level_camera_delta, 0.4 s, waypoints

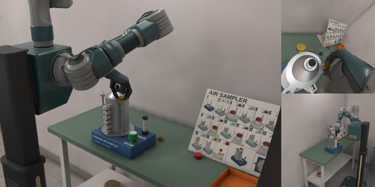R -92 514 1334, 0 100 1, 99 0 -12, 19, tips 16 31 123, 24 65 125, 6 67 125, -10 40 61, -21 40 55. Base. Camera 772, 0 35 94, 100 1 0

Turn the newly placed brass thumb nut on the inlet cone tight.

R502501500500582501485t502523492i498490497m500488495r500500497l500500497 B500500500
